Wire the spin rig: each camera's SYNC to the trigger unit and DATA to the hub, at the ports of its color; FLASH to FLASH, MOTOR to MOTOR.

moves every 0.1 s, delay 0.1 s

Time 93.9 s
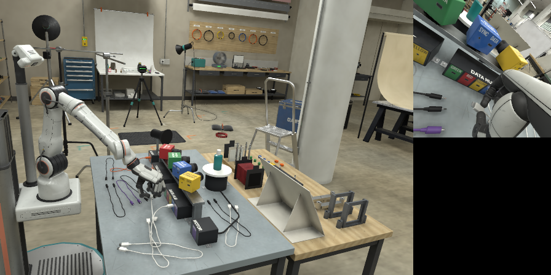C518 R450692587505599491600495506002t525549654i526582656m509564589r486561580l469559572e327581613

R498490502499514501500
R499490502500514500500
R498490502500514500500
R498490502500514501500
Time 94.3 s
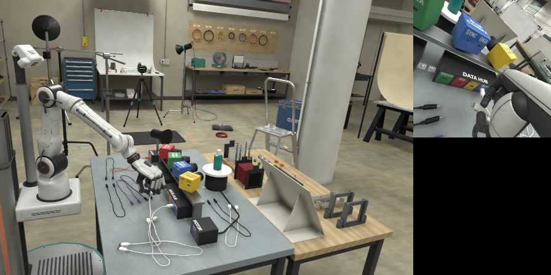C518 R449688588502600490599496485002t525549654i526582656m509564589r486561580l469559572e323580615

R498488502500516501500
R498488502499517501500
R497488502499518501500
R497487502500518501500
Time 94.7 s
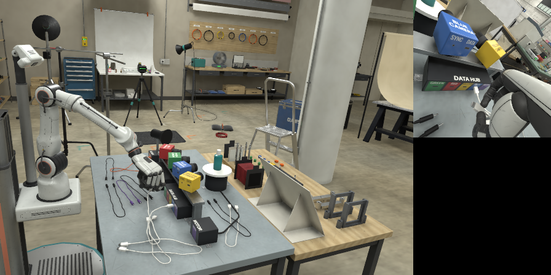C518 R448683588499600490592497461002t525549654i526582656m509564589r486561580l469559572e321580616

R498487502500518501500
R498488502499518501500
R498488501499518501500
R497488502500518501500
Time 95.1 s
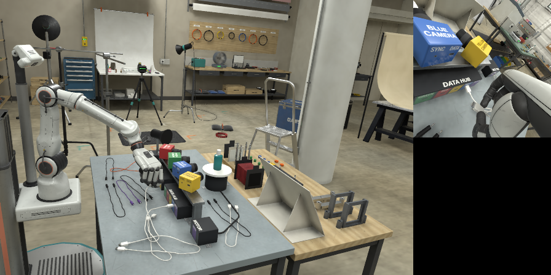C518 R447677589497600491578497437002t525549654i526582656m509564589r486561580l469559572e323580616

R497488502501518501500
R497489502500517502500
R497492502500513502500
R498495502500509501500
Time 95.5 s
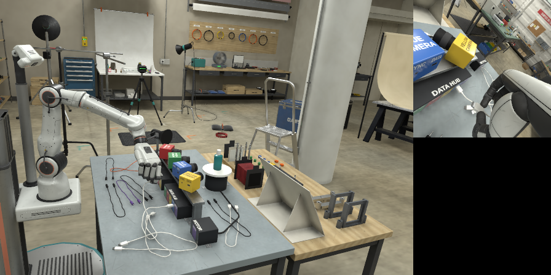C518 R446672590494600493561498420002t525549654i526582656m509564589r486561580l469559572e326581617

R498497500500505501500
R499499500
hold
hold
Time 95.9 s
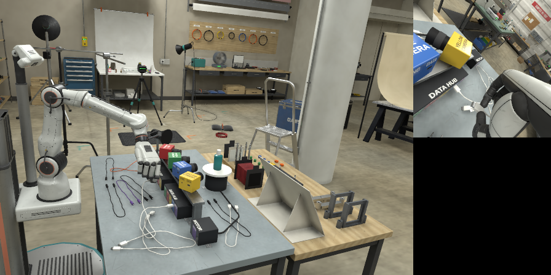C518 R446672590493600493557498418002t525549654i526582656m509564589r486561580l469559572e328581617

R508498507499500500500t501510496i502490496m500500501
R517497514498501500500t502518492i503483491m500500502r500499501l501499501
R525496520497502500500t503525487i505476486
R530495523497502500500t504526486i505476485m499500500
